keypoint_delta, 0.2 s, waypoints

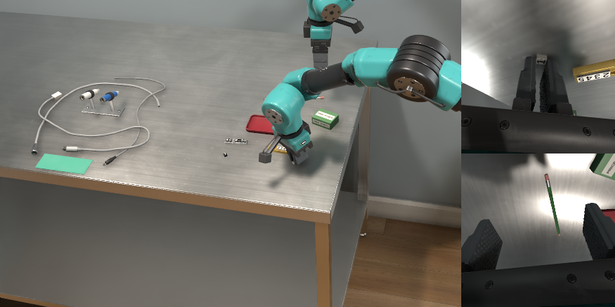R 140 1194 1805, 0 100 0, -16 0 -99, 94. L 49 1322 1524, 18 98 12, -56 0 83, 9. Camera 2192, -6 65 76, 100 10 0

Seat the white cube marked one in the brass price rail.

L500498500502500496497500504
